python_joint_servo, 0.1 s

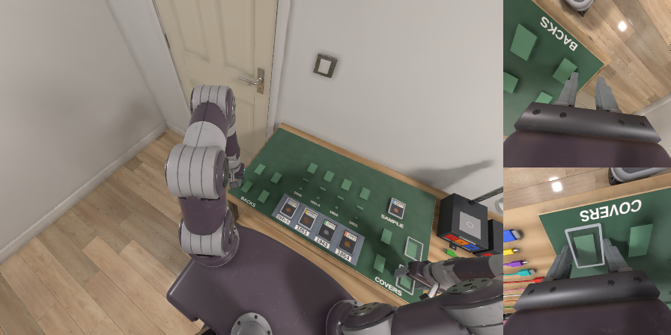R joints 39 42 42 83 1 14 -38, 349 -417 833, 0 0 -100, 2 100 0, 58. L joints 28 22 52 96 1 10 -1, 333 330 882, 1 0 -100, -46 89 0, 34. Torso joints 786. Base. Head 31 56. Camera 3 36 1650, 47 29 -83, 52 -85 0
right.servo_j([0.673, 0.730, 0.728, 1.440, 0.012, 0.243, -0.664])
right.gripper.move(0.058)
left.servo_j([0.482, 0.385, 0.909, 1.667, 0.016, 0.172, -0.020])
left.gripper.move(0.034)
torso.move(0.786)
base.move(0.000, 0.000, 0.000)
head.move(0.550, 0.979)

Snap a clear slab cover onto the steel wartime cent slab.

right.servo_j([0.651, 0.678, 0.733, 1.483, 0.012, 0.247, -0.641])
right.gripper.move(0.056)
left.servo_j([0.483, 0.385, 0.909, 1.667, 0.017, 0.172, -0.021])
